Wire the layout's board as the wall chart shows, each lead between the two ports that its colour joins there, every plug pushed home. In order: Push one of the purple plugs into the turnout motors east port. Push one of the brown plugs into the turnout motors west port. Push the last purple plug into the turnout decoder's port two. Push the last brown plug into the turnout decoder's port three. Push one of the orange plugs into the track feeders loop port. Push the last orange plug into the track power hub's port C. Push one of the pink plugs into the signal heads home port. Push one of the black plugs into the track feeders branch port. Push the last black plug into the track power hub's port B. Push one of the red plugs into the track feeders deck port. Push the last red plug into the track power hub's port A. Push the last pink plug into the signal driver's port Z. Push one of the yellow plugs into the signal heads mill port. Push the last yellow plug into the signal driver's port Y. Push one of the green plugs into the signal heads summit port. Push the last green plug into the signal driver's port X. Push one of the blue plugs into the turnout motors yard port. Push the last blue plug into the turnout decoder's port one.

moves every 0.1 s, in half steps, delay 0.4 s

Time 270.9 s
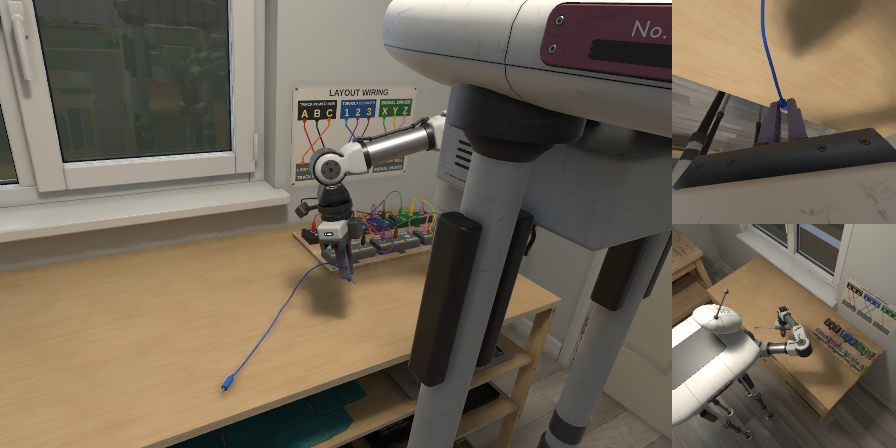C523 R515613457522597491535500594011e589532468

R568490594514534516500e557510442
R565492596516534515500e546516452
R562494599516534515500e537518461
R556494600518534514500e527518472
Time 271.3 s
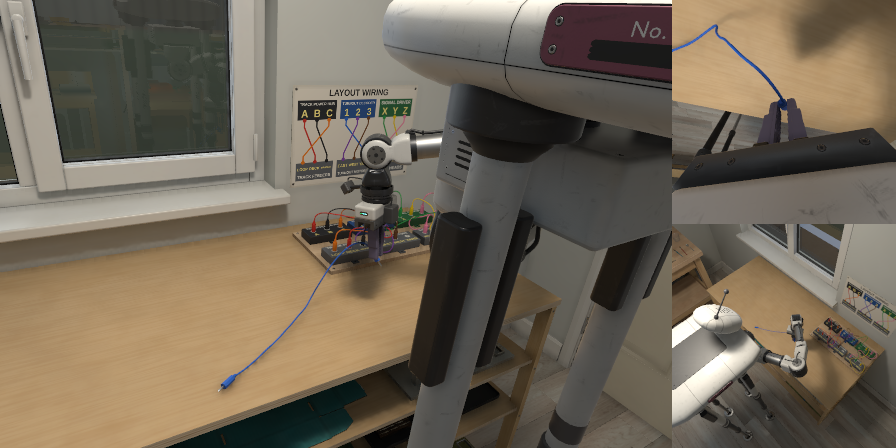C523 R531611475508600494555501584011e612534453

R550496598518536514500e521518479
R545500596519536513500e511520490
R542504595521536512500e508520494
R534506592522534510500
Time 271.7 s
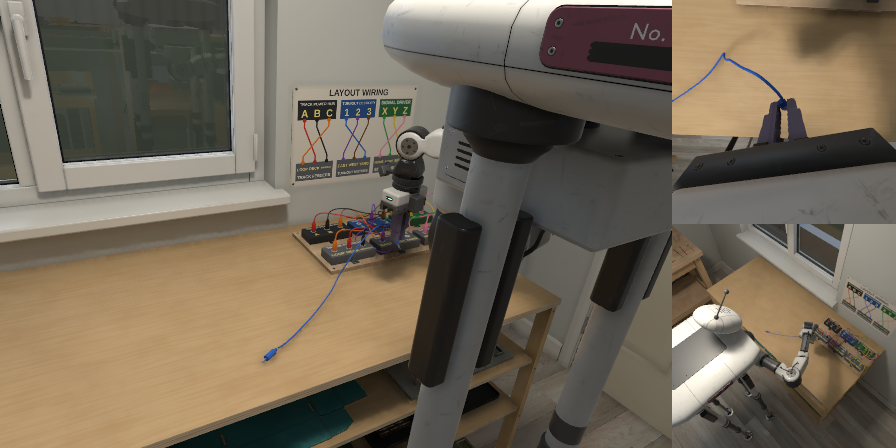C523 R545609494496600504573500568011e622537443

R531506589521534508500
R525510586521534508500
R519514584521534508500
R515516579522534505500e486514522
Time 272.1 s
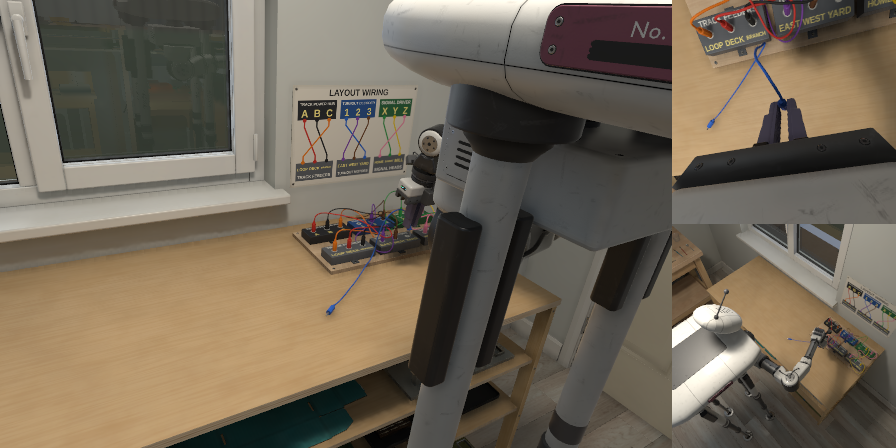C523 R555609514490598518588500547011e625541441

R511518575523536502500e481512526
R507520567523536502500e481518526
R505526562523536502500e480520527
R502528556524534500500e475524532
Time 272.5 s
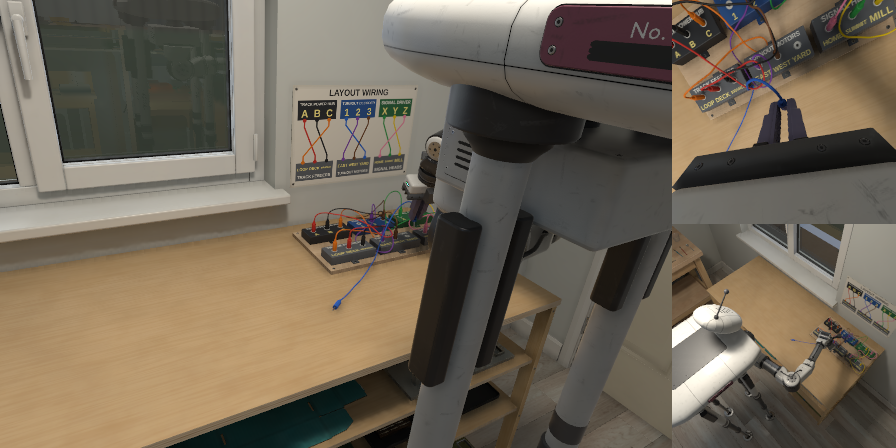C523 R561611532491593535597500525011e624546443

R499532549523534498500e473528532
R496536539521530497500
R495538531516526497500
R495540522512518497500
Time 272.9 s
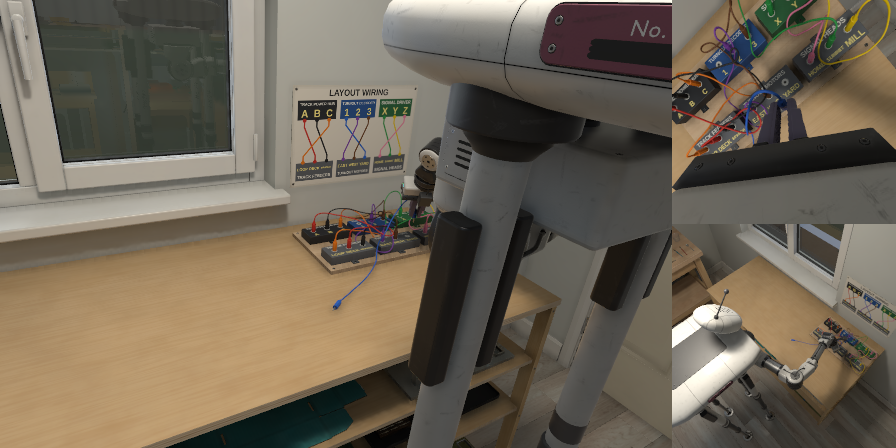C523 R563615546500587550600500500011e620549448

R498536514508510498500
R498528505
R498516501500502500500
R498506501
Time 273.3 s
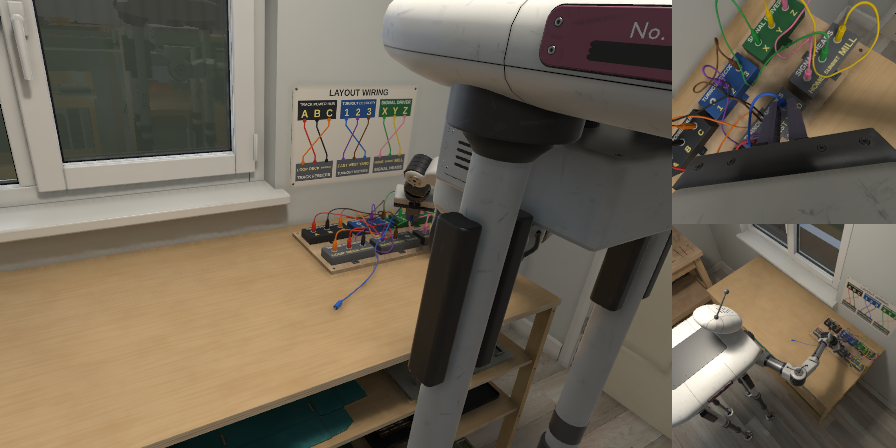C523 R563622555513579560598500479011e615556454

hold
hold
hold
hold
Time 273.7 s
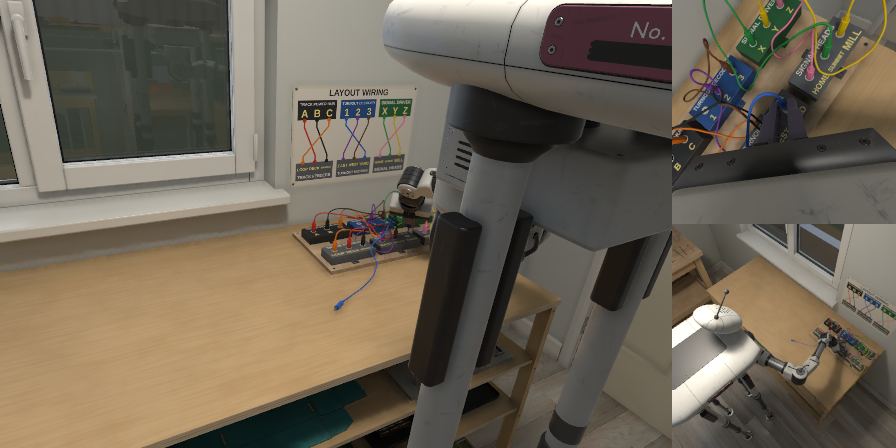C523 R563628557517577562597500474011e613560456

R500510500502500499500
R500520500
R500522500
R500514500e495500504
R500510500
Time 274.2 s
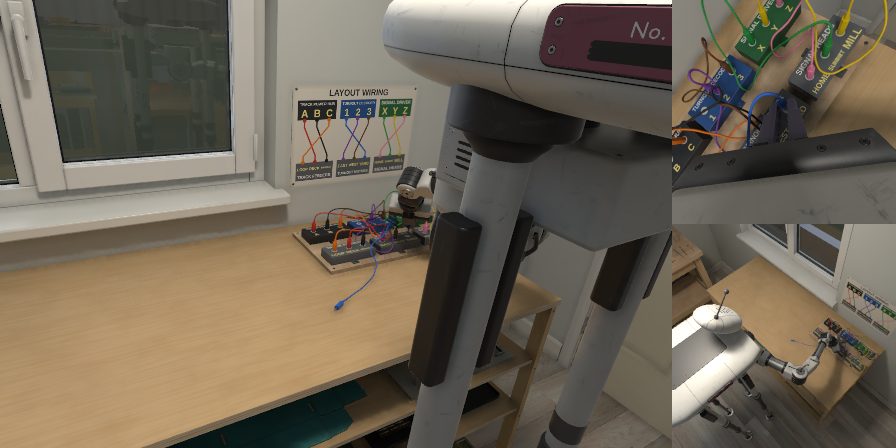C523 R563628557517577562597500474011e612561456

R500508500
hold
hold
hold
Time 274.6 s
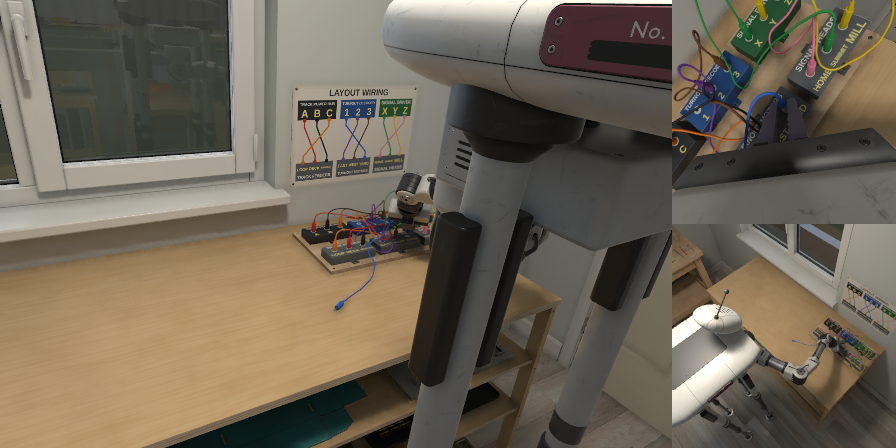C523 R563632557517576562597500474011e612563456

R500508500
R500512500
R501518502
R501522502
R501522502
R501526502
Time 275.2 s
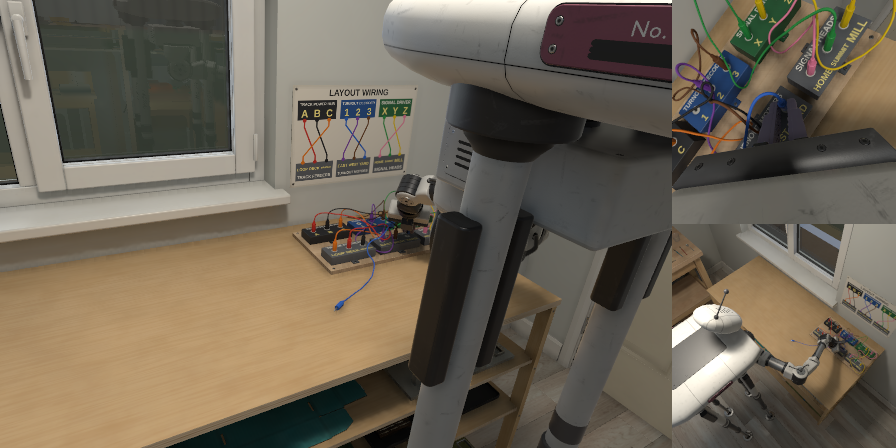C523 R563632557517576563597500474011e612563457

R501526502497500499500
hold
R500510500
R501502497
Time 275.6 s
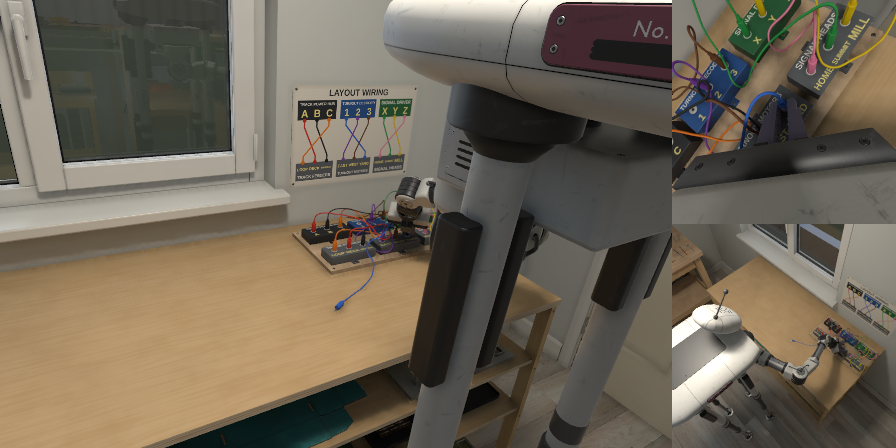C523 R563634557517575563597500474011e612564457

R501498497
R501496497
hold
hold
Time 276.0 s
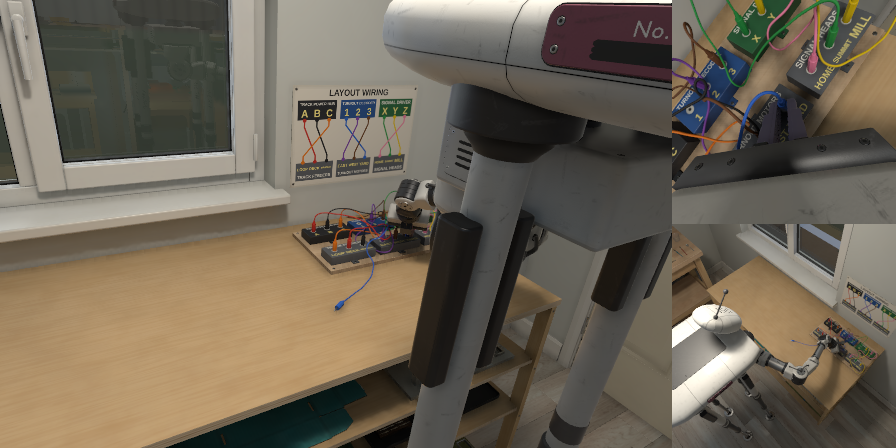C523 R563635557518575564597499474011e611565457

R499498498500500500510
R499500498
hold
R501498497
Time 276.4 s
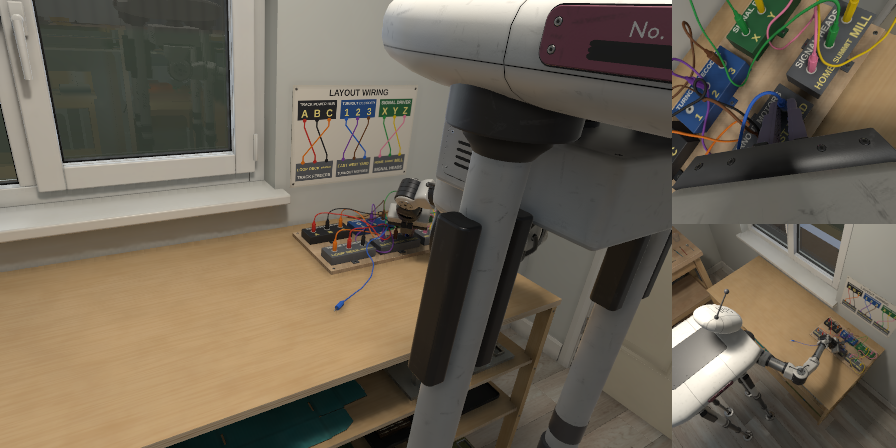C523 R563635557517576563597499474011e612565457

R499490494
R495478485e505480497
R491456467
R487440449498500501500
R482436438488502503500
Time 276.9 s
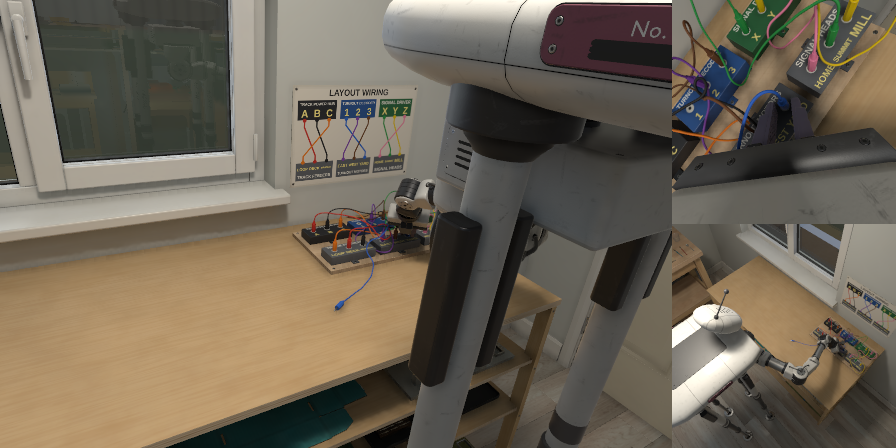C523 R563635557517576563597499474021e612565457

R479442432477502507500e512448488
R480452434467504509500
R479462437463504511500
R478474435461504512500
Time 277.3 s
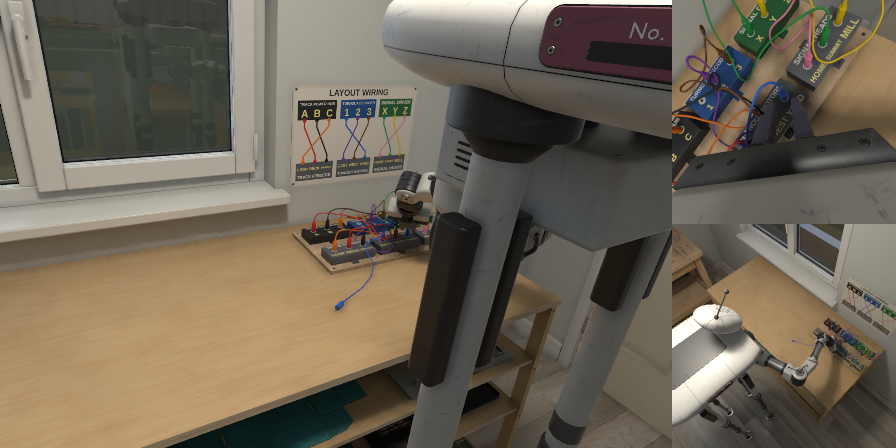C523 R561627550517576563597499474021e615559454

R478480433459506512500
R478486433459506512500
R475490432459504512500e494496505
R475496432460504514500e494498505
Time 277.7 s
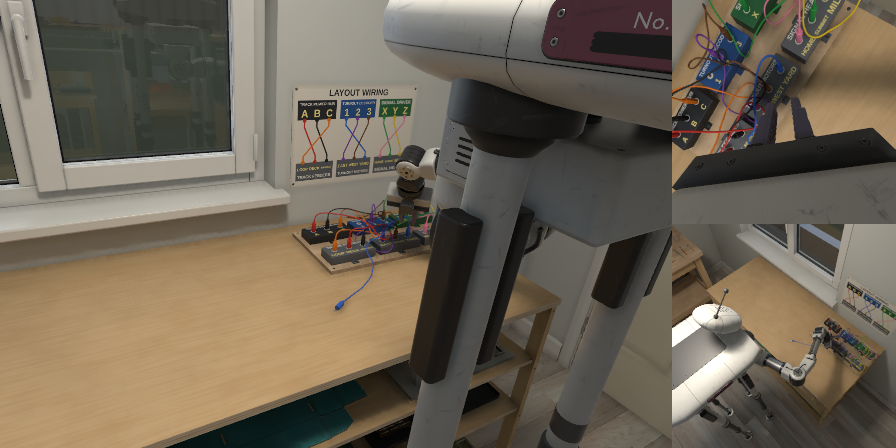C523 R557617537514588546596500472021e617551452

R475500432460506514505e497508504
R475502432462506513500
R475504432462504513500
R475502432462504513500
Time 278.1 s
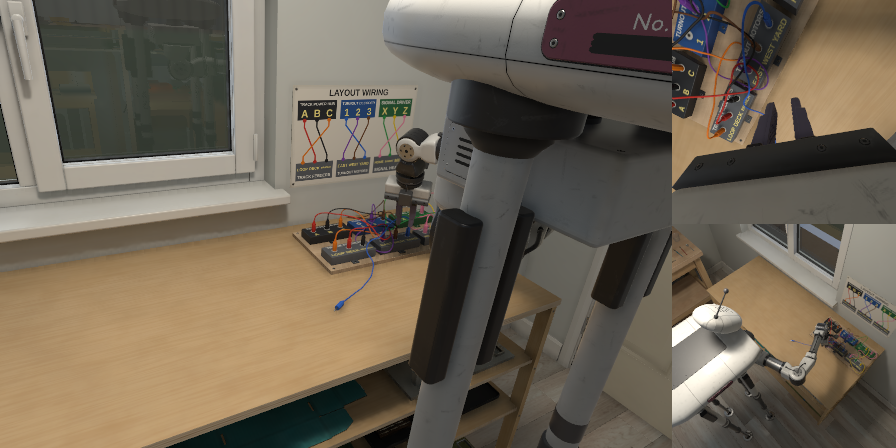C523 R552613523507598520595500468021e616549452

R475502432461506516500
R475502432461506516500
R478502433461506516500e505526496
R476504434463504515500
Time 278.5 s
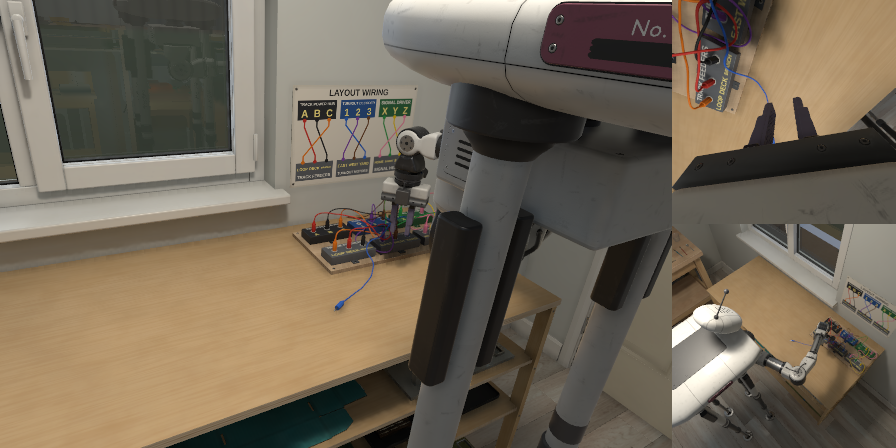C523 R547614510498600494594500465026e616552453

R477508436463504515500
R473514438464504517500
R472520440464506517500
R470530446464506517500
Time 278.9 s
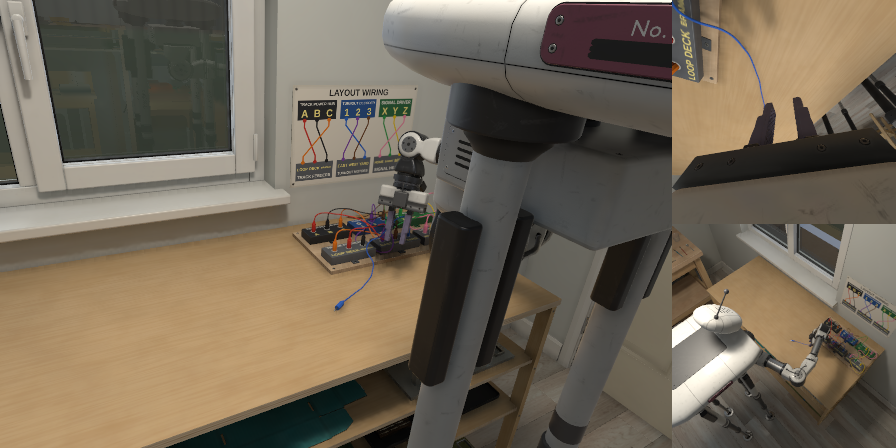C523 R542614496486594468592500461026e616558453

R472540454464504517500
R470552465471504514500
R470558474480502509500e485548501
R475554485491502504500
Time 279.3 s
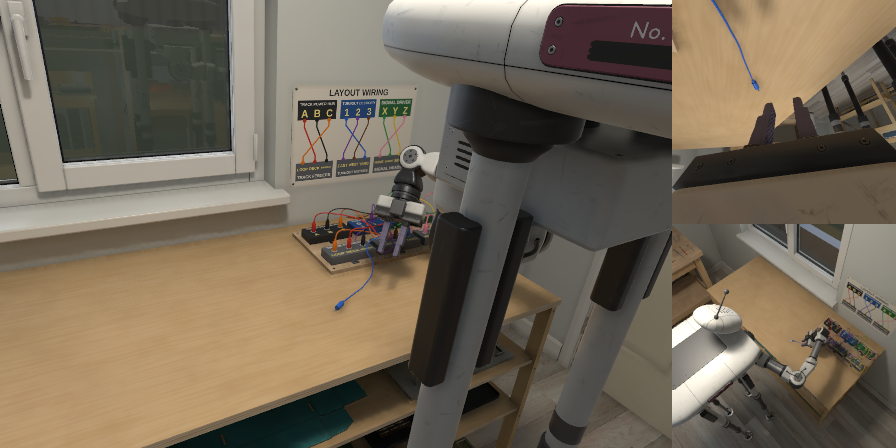C523 R537617483475581446591500458026e617567452

R481546493
R490532498
R496518500
R498506501
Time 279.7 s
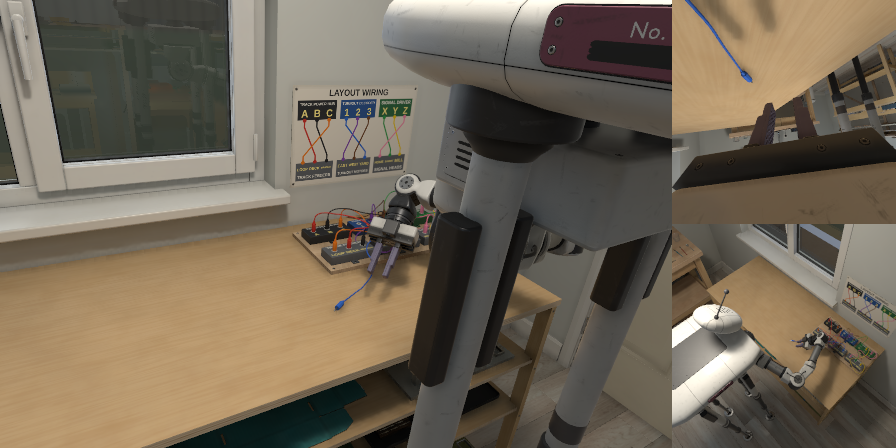C523 R531626475466565432590500456026e614579451

hold
hold
hold
R484502499
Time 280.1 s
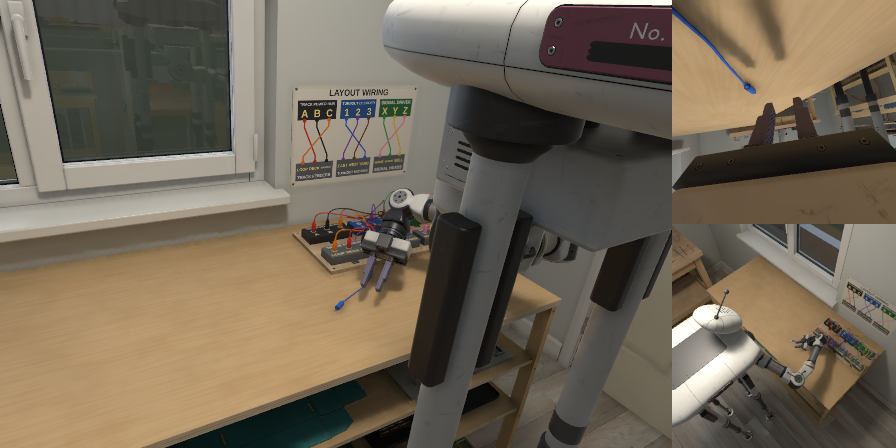C523 R528633474466564431589500455026e612583451

R463508495
R442516494500502500500
R433524494
R439534493500504500500e465518521
R452542496
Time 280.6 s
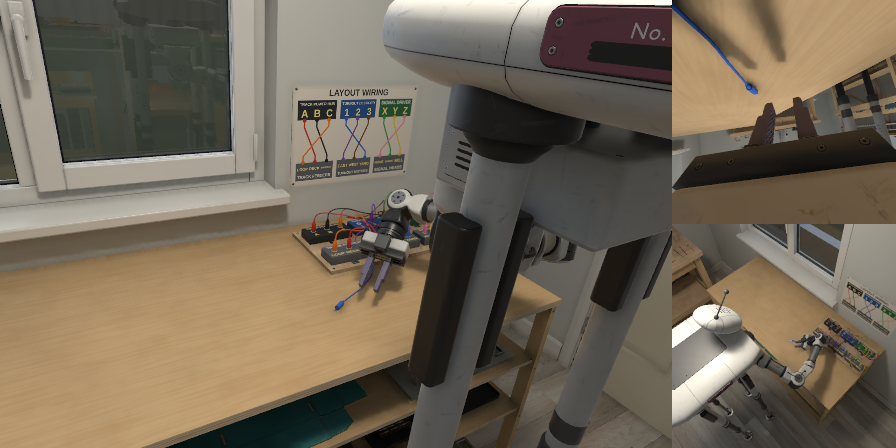C523 R526634474466564432589500455026e612583452

R472540498
R487532500
R496522500
R498514501
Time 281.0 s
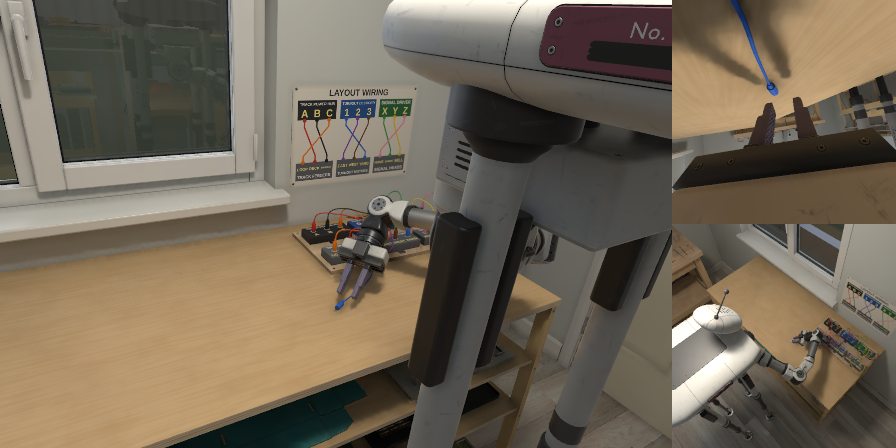C523 R514640472465564432589500454026e605587456

R500506500
hold
hold
R500504500
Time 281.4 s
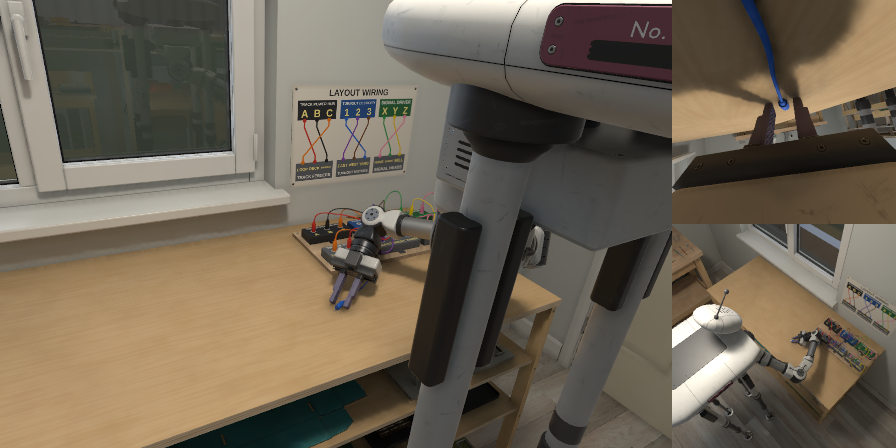C523 R511645472464564432588500453026e601590457

R500502500502502499474
hold
hold
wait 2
R500502500501500502500
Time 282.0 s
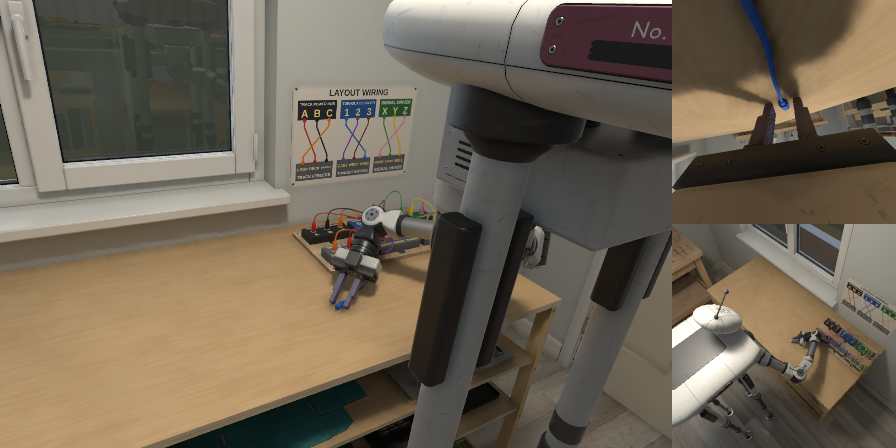C523 R511645472464564432588500453026e601590457

R500500500
R500492500
R502478504502500499500
R503458516510500493500
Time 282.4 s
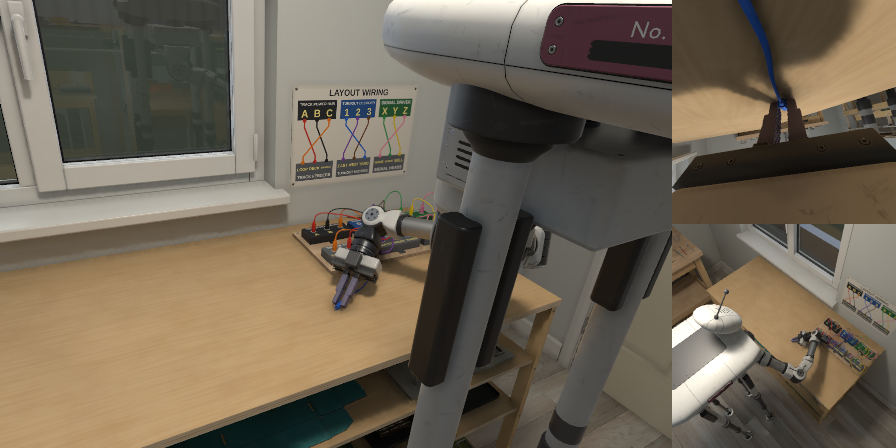C523 R511645472464564433588500453011e602590457

R505444529519500489500e508442518
R506438546528500485500e505426524
R508440560534500482500e499418527
R511444575535502481500
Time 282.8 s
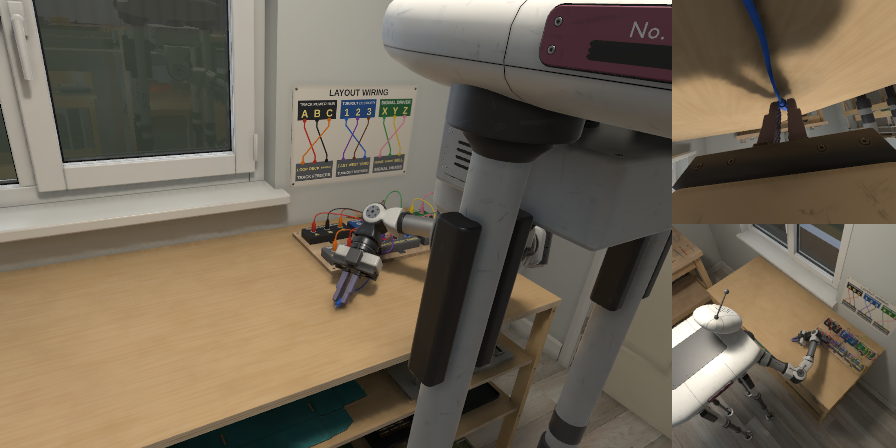C523 R511643473464565433588500453011e602589457

R511448585537502480500
R513452598537500480500
R514456606537500480500
R515460612537502480500e465434525
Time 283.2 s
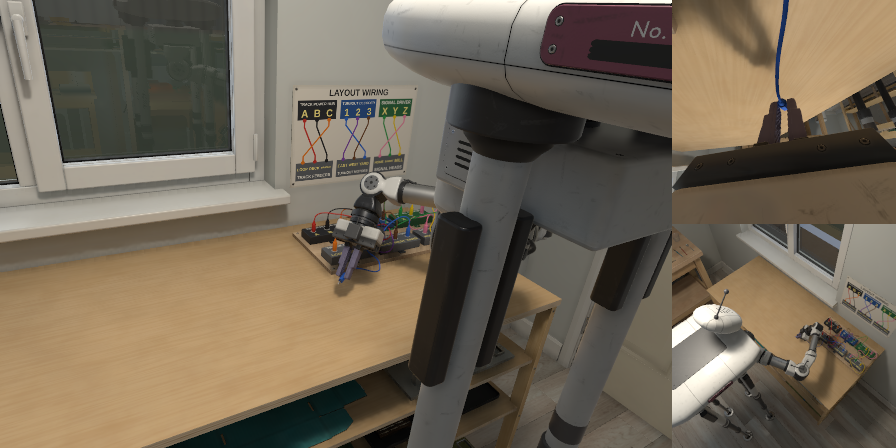C523 R513630483472581448588500453011e603576461

R518464618537502480500e464434521
R518470622536502479500
R518476624536500479500
R516482623537500480500
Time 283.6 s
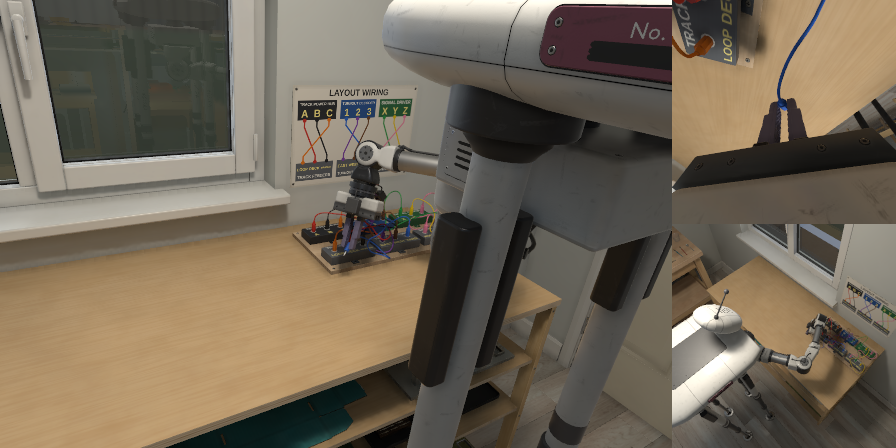C523 R515621503484594471588500452011e598562467

R518488622537500480500e453474518
R518494618537502480500e449478519
R518500613539502480500e449486519
R517510607539500480500e456498514
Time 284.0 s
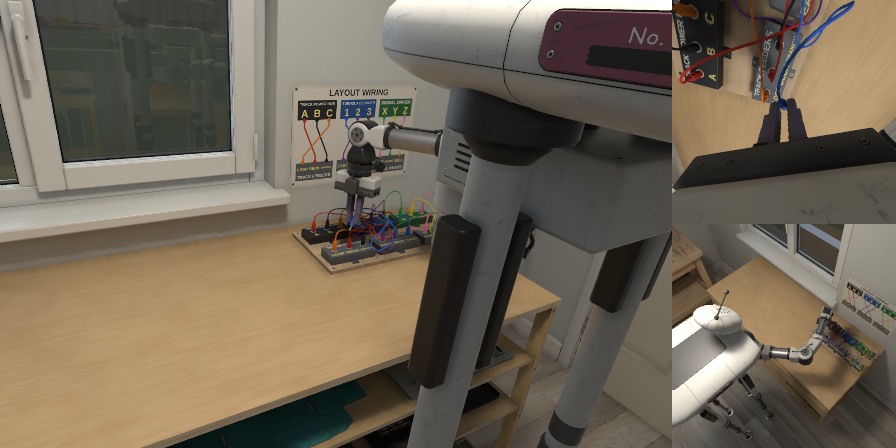C523 R519614528498600496587500451011e589551471

R515518599538500478500e457506511
R514528586536500479500e456512514
R512534576536502479500
R510542559535502481500
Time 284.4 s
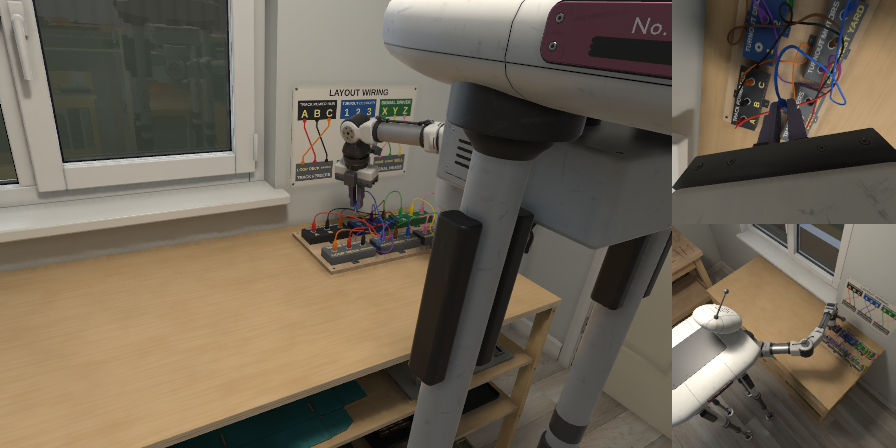C523 R522613552512597521587500450011e579547475

R508548545530500484500
R506546528521500488500
R502542514512500492500
R502530504505500497500
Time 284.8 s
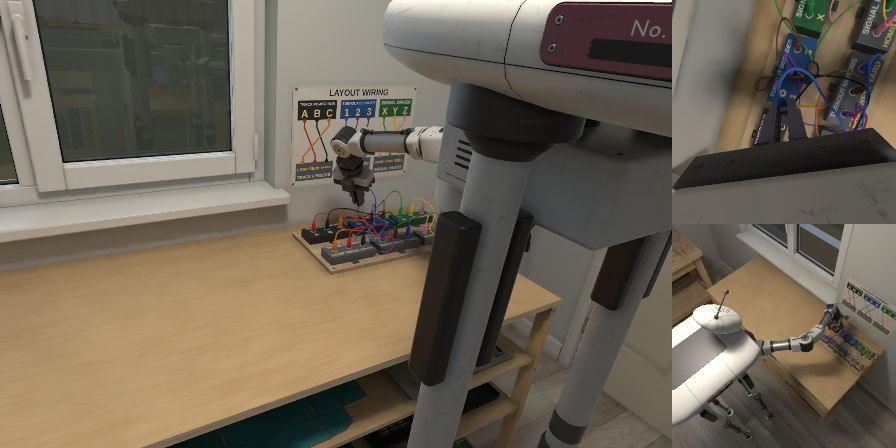C523 R525618569526586545586500450011e570549478

R502520499
hold
hold
hold
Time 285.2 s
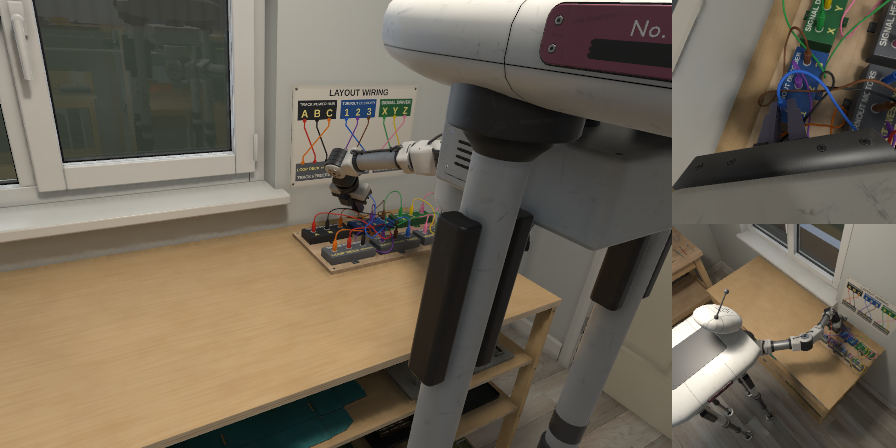C523 R526626575532577555586500450011e566554479

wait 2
R502512499502500499500
R505522497e503504501
R505522497502500499500
R502512499
R500510500
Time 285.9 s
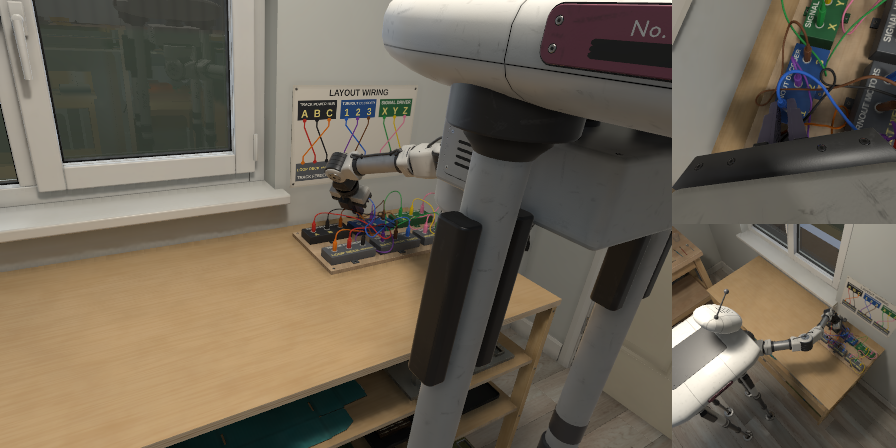C523 R526628574532577556586500450011e566556479

R500510500
hold
hold
hold
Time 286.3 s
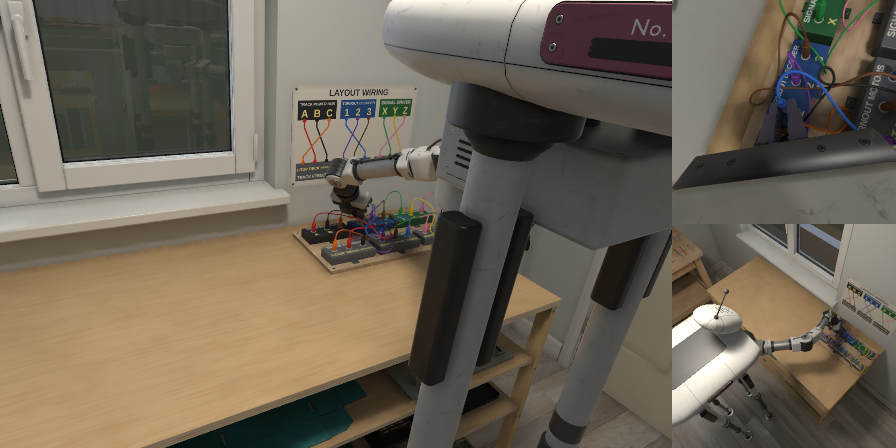C523 R527631574533576556586500450011e566557479

R500508500
R501514502
R501520502
R502524504
R502526504
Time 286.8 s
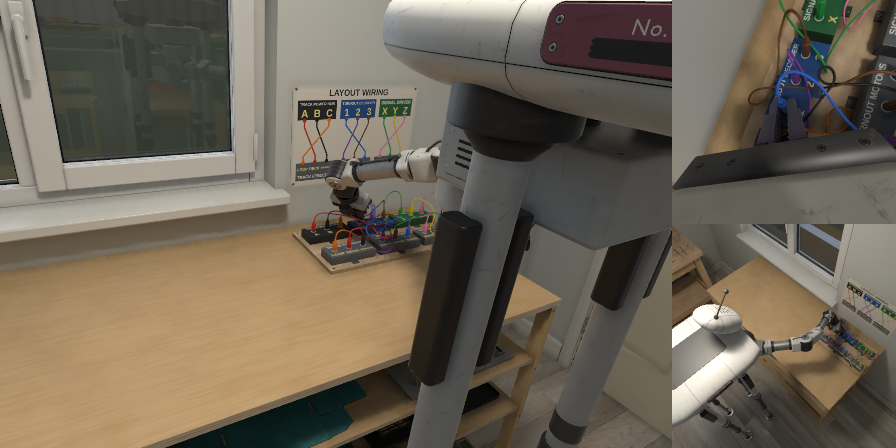C523 R527632574533576557586500450011e566557479

R500530504
R499530503
hold
R500512500
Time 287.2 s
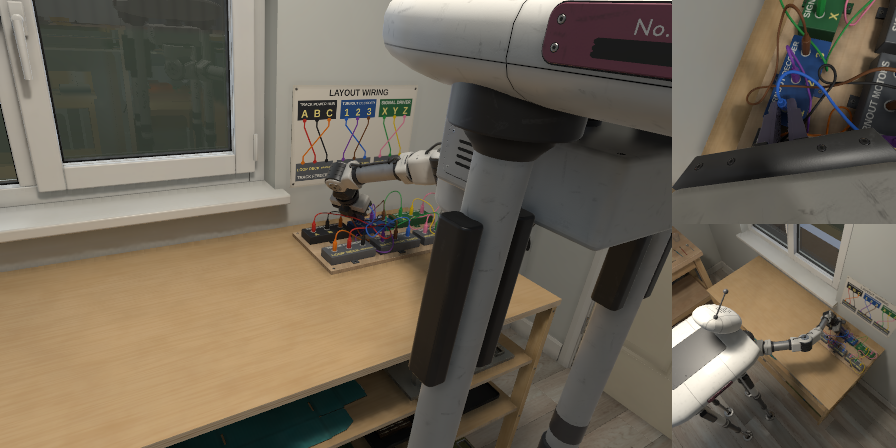C523 R527633574533575557586500450011e565559479

R500502500
R497500499
R497498499
hold
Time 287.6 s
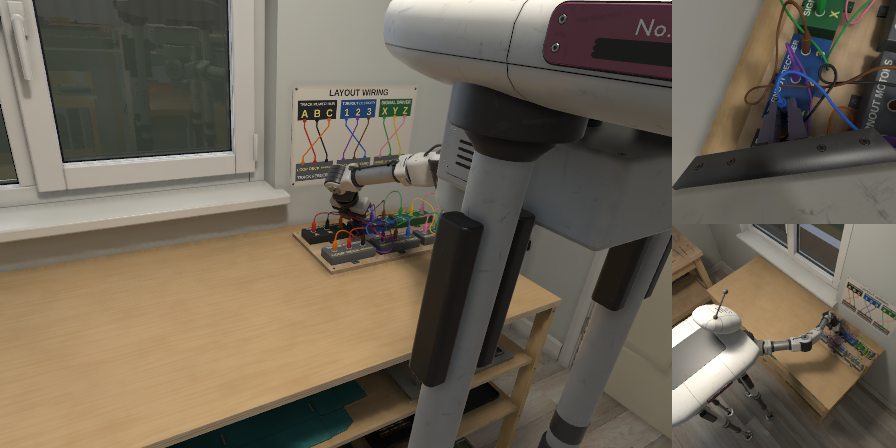C523 R527635574533575557586500450011e565560479

hold
R497498499500500500510
R497500499
hold
R497498499
R493486490e504484500
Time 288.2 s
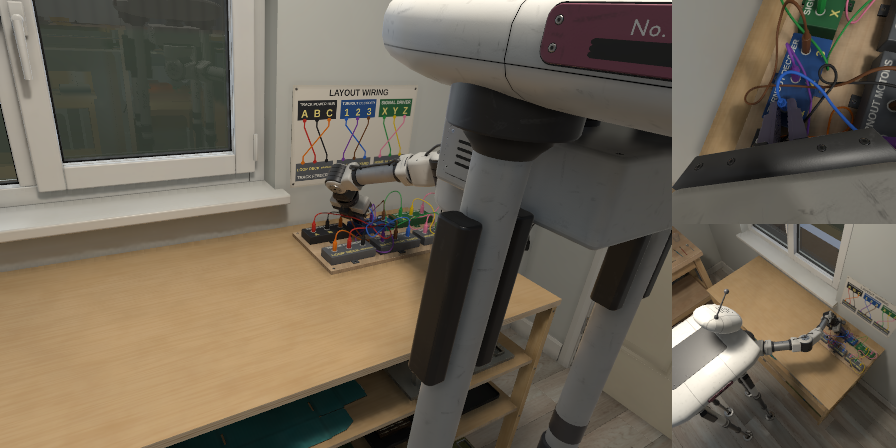C523 R527635574533576557586500450011e565560479

R490470478e513470499
R480444461e520452495
R470426446e520444495
R466416432498500501500e524438491
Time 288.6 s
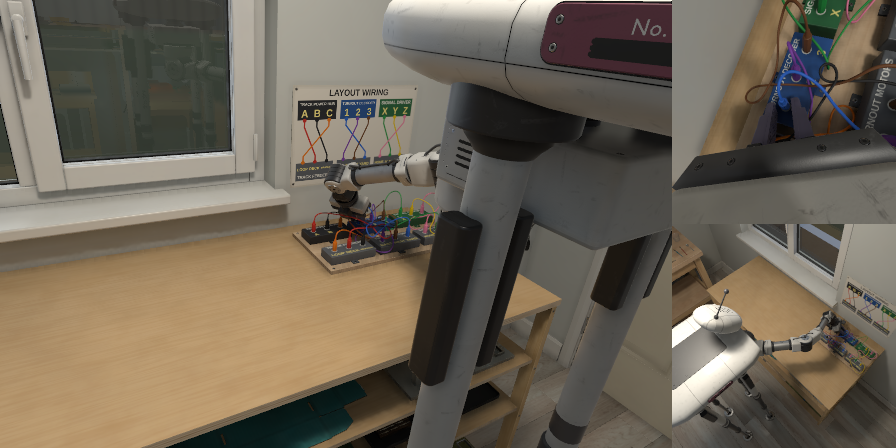C523 R526634574533576557586500450021e565560479

R467414425496500502500e525438488
R475420414491500504500e532438483
R484428406487500506500e537444480
R496440398484500508500e546450476
